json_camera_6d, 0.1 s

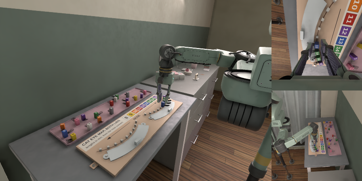R 147 45 787, -1 93 38, -88 -18 43, 26. Base. Camera 391, 1 -92 -38
{"arm": {"position": [0.147, 0.045, 0.787], "rotation": [-0.466, 0.331, -0.820, -0.885, -0.184, 0.428], "gripper": 0.026}, "base": [0.000, 0.000, 0.000]}

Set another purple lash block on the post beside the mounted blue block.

{"arm": {"position": [0.145, 0.032, 0.785], "rotation": [-0.556, 0.310, -0.771, -0.831, -0.218, 0.511], "gripper": 0.026}, "base": [0.000, 0.000, 0.000]}
